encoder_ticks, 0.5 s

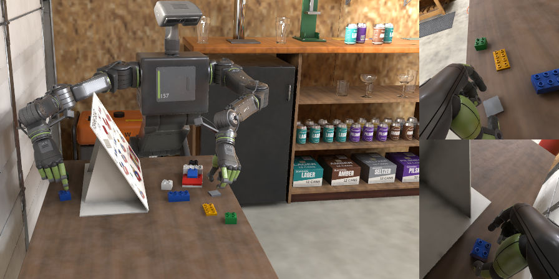R joints 76 51 -61 42 96 -65 -20, 628 -454 793, -4 24 -97, 99 16 -1, 37, tips 15 11 124, 15 83 125, 7 43 74, -10 40 66, -21 39 60. L joints 84 9 -91 53 64 -49 66, 695 -5 766, 4 -34 -94, -99 -11 0, 27, tips 16 -18 106, 16 -76 107, 6 -43 74, -10 -40 66, -21 -40 60. Torso joints 245. Base. Camera 2080 -419 1382, -92 26 -31, 27 96 2
2913,2624,1355,2528,3142,1305,1816,37,15,11,124,15,83,125,7,43,74,-10,40,66,-21,39,60,3009,2155,1011,2648,2781,1494,2800,27,16,-18,106,16,-76,107,6,-43,74,-10,-40,66,-21,-40,60,245,0,0,2048

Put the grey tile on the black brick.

2913,2623,1355,2528,3142,1305,1816,38,15,11,124,15,84,125,7,43,74,-10,40,66,-21,39,59,2983,2137,1009,2616,2763,1521,2803,27,16,-18,106,16,-77,107,6,-43,74,-10,-40,66,-21,-40,60,245,0,0,2048
